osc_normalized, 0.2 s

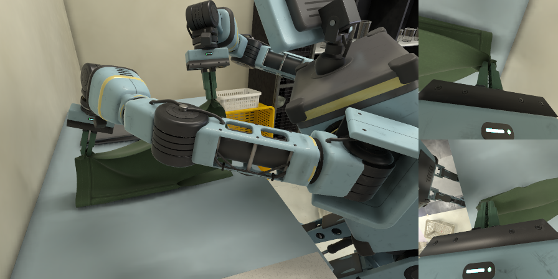R 430 51 284, -23 33 -91, 82 57 0, 4. L 728 240 158, 28 21 -94, 78 52 35, 4. Base. Camera 200 731 573, 28 -81 -52, -95 -32 0

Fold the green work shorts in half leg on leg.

[-0.044, 0.074, -0.001, -0.019, -0.018, -0.001, 0.90, -0.010, 0.007, 0.017, -0.011, -0.001, -0.013, 1.00, 0.000, 0.000, 0.000]
